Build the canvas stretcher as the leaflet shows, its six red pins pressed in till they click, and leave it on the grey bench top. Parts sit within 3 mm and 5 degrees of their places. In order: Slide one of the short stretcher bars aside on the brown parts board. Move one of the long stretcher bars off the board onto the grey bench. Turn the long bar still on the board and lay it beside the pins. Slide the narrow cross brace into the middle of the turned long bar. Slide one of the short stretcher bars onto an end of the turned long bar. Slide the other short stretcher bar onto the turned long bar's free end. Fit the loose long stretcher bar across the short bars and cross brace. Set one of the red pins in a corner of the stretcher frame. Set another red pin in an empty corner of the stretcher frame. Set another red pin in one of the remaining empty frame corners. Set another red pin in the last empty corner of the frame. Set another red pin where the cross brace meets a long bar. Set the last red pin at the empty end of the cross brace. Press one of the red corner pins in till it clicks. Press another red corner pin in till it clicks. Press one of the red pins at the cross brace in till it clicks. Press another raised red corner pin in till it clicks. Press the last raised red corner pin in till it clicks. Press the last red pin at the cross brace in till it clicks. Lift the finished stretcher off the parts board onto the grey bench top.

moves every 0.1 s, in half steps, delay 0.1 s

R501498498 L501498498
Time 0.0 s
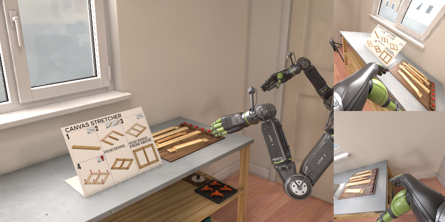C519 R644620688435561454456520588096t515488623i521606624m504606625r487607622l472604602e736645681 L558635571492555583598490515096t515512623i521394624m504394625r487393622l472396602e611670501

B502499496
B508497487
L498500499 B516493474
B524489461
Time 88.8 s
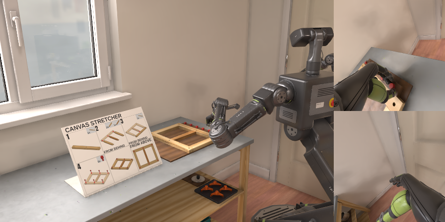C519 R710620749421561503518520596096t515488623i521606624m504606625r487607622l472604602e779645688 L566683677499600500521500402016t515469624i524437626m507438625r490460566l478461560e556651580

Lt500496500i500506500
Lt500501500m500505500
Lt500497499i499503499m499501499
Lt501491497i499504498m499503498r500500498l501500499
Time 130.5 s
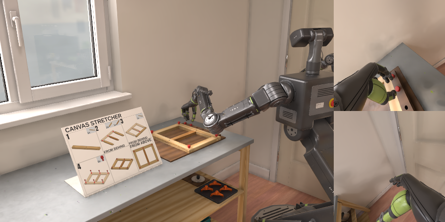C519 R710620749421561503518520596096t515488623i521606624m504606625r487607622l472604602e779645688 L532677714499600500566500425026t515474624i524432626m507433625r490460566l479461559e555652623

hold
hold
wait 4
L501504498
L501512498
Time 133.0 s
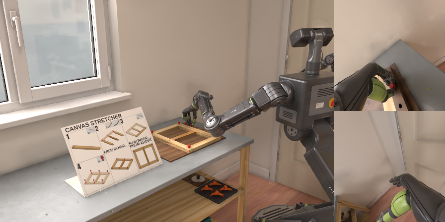C519 R710620749421561503518520596096t515488623i521606624m504606625r487607622l472604602e779645688 L532683713500600499567500426010t515469624i524443626m507444626r490460566l479461559e556654622

L500490500t501485497m499502498r500500497l501500497
L501482498t501487497i499506498m500503498
L499472497i498508497m500504498r500500497l501500497
L499466497m500505498r500500497
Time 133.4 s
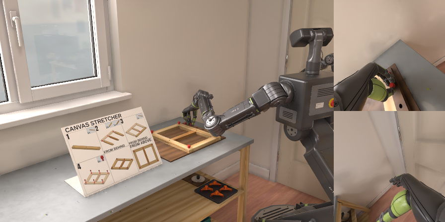C519 R710620749421561503518520596096t515488623i521606624m504606625r487607622l472604602e779645688 L532682713500600499567500426007t514465624i525443626m506443625r490460563l479461557e556654622

L502468488l500500498
L506472472r500500497l500500498
L511480442t502488496l500500498
L517486416i498508497r500499497l500499498
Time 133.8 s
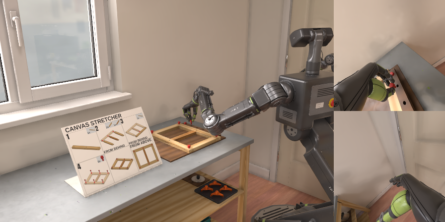C519 R710621749421561503518520596096t515488623i521606624m504606625r487607622l472604602e779645688 L533675711500600499567500426007t514466624i524443626m506443625r490460560l479461554e555652621

L516504418t503487496i498509497m500505497l500499498
L513520438t503486496m500506497
L508524467t503485495i498510497r499499499l500499499
L502516488r499499499
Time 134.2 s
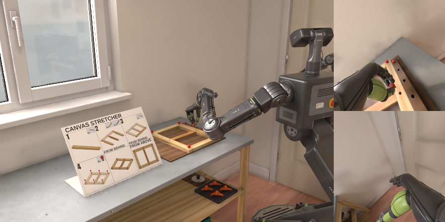C519 R710620749420561503518520596096t515488623i521606624m504606625r487607622l472604602e779645688 L536676695499600500567500425007t515466624i524443626m506444625r491459558l479460552e552652605

Ll500499499
hold
Li497510496r500499499
L500500500
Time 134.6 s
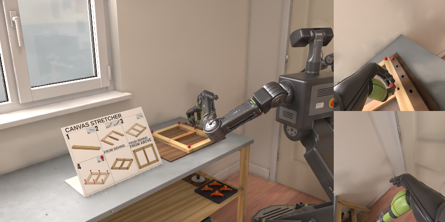C519 R710620749421561503518520596096t515488623i521606624m504606625r487607622l472604602e779645688 L537678694499600499567500425007t515465624i525443626m507443625r490459557l478459551e553653603

hold
hold
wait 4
L505498498
L512498496e497494497
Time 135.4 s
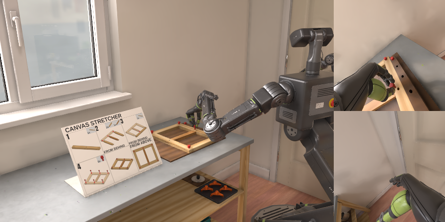C519 R710620749421561503518520596096t515488623i521606624m504606625r487607622l472604602e779645688 L537678694500600499567500425007t515466624i524443626m507444625r490458556l478459551e553653603

L512498496
L508498497
L505502498
L503502499
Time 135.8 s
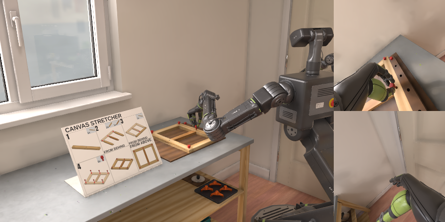C519 R710620749421561503518520596096t515488623i521606624m504606625r487607622l472604602e779645688 L539678694499600499567500426007t515466624i524443626m507444625r490458556l478459551e552652603

L500504500
L500506500
L501508498
L501508498
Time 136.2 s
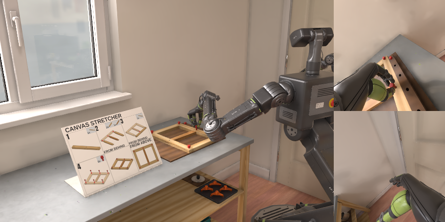C519 R710620749421561503518520596096t515488623i521606624m504606625r487607622l472604602e779645688 L539679694499600499567500425007t515466624i524443626m507444625r490458556l478459551e553652602

hold
hold
hold
L500508500
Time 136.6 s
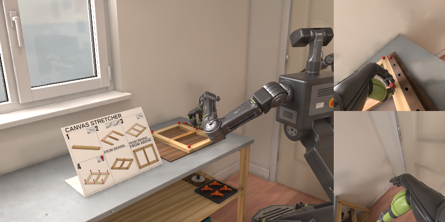C519 R710620749421561503518520596096t515488623i521606624m504606625r487607622l472604602e779645688 L539680694499600500567500425007t515465624i524443626m507444625r490458556l478459551e553653602

L500514500
L501518498
L499518497
L499512497
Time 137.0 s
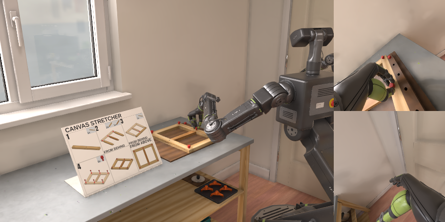C519 R710620749420561503518520596096t515488623i521606624m504606625r487607622l472604602e779645688 L539682694499600500567500425007t514466624i524443626m507444625r490458556l478459551e553653602

hold
L498506499
L498502499
L498500499
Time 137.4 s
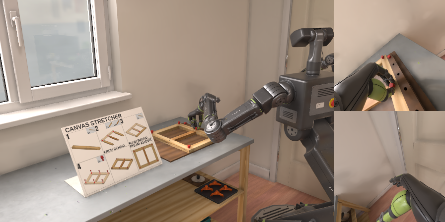C519 R711620749420561503518520596096t515488623i521606624m504606625r487607622l472604602e779645688 L539682694499600500567500425007t514466624i524444626m506444625r490458556l478459551e553653602

hold
hold
L499502497500498500500t502492498i499505498m500502499
Lt500501500i500501500m500501500
Lt500502500i500498500m500498500
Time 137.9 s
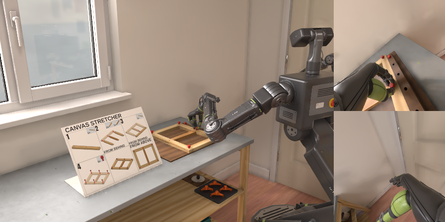C519 R710620749420561503518520596096t515488623i521606624m504606625r487607622l472604602e779645688 L539682694500600500567500426007t514466624i524443626m507443625r490458556l478459551e553653602

Lt500504500i500496500m500496500
Lt500509500i501488499m500490500r500501502l500501501
L500498500i500488499m500489500r500503503l500502505
Lt501504500i499493500m500493501r500501506l500501504
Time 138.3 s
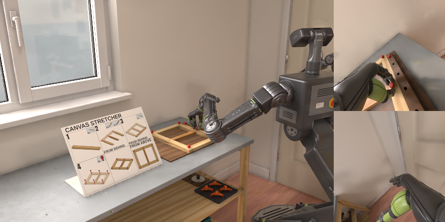C519 R710620749421561503518520596096t515488623i521606624m504606625r487607622l472604602e779645688 L539682694500600499567500426016t514470624i525439626m507439625r490458556l478459551e553654602

Li499499500r500501504l500501503
L497488501500502500500i499502500r500500503l501501504
L495478507t500499500m500501500r500500502l501501504
L486466525r500500502l501500504
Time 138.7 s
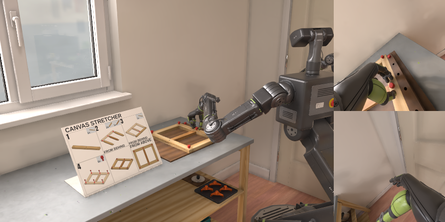C519 R710620749421561503518520596096t515488623i521606624m504606625r487607622l472604602e779645688 L539681694500600499567500426027t515474624i524432625m507432626r490460562l478461556e553653602

L478462547r500500502
L463468574r500500502
L455482592r500500502
L454498594
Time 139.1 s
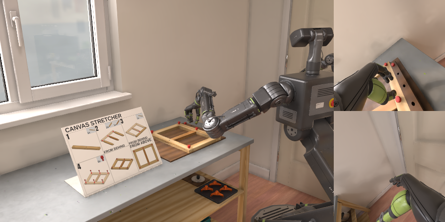C519 R710620749421561503518520596096t515488623i521606624m504606625r487607622l472604602e779645688 L534675703500600499567499425026t515474624i524433625m507433626r490460564l479461559e553652614

L458510582r500500501
L469514559
L480510535
L491506514
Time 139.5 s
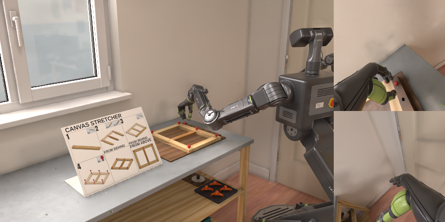C519 R710621749421561503518520596096t515488623i521606624m504606625r487607622l472604602e779645688 L525676721501600498567498425026t515474624i524433625m507433626r490460566l479461560e556648631

hold
L501500498
hold
hold
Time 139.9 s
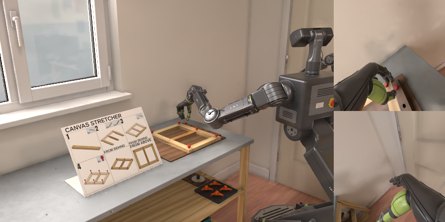C519 R710620749421561503518520596096t515488623i521606624m504606625r487607622l472604602e779645688 L524677723500600499567499425026t515474624i524433625m507433626r490460566l479461560e557648633

hold
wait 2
L499504497
L499510497
L501520496
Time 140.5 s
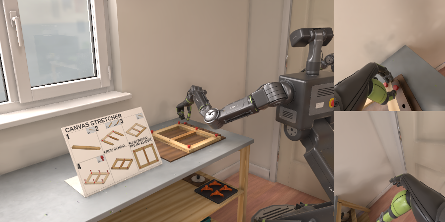C519 R710620749421561503518520596096t515488623i521606624m504606625r487607622l472604602e779645688 L524678723500600499567499425026t515474624i524433625m507433626r490460566l479461560e557648633

L501524496
L501520498
L501514498
hold
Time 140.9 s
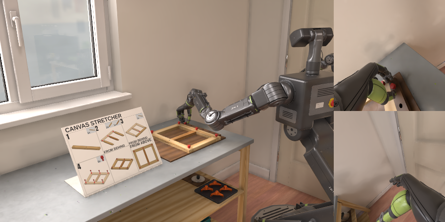C519 R710620749421561503518520596096t515488623i521606624m504606625r487607622l472604602e779645688 L524683723500600499567499425026t515474624i524433625m507433626r490460566l479461560e558651632

hold
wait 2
Lt500495500i500505500m500505500
hold
Lt500495500i500505500m500506500
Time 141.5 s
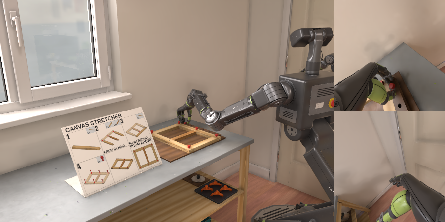C519 R710620749421561503518520596096t515488623i521606624m504606625r487607622l472604602e779645688 L524683723500600499567499425022t515472624i524435625m507435626r490460566l479461560e558651632

Lt500495500i500505500m500506500
Lt500496500i500505500m500506500
Lt500496500i500505500m500506500
Lt500501500i500505500m500501500
